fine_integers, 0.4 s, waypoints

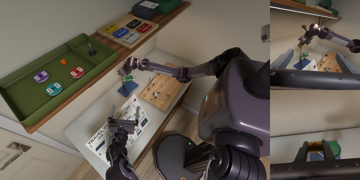R 701 -227 261, 59 -19 -79, -31 -95 0, 34. L 480 112 420, 28 -96 -8, -96 -28 3, 110. Base. Camera 297 355 988, 26 -52 -81, -92 -39 -5
70064,-22745,26077,28459,-4503,9812,3393,47994,11203,42037,14915,-10852,13512,11000,0,0,0

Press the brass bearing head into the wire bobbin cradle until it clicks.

69937,-22746,24629,28458,-4498,9802,0,47996,11206,42039,14921,-10867,13512,11000,-1,1,3
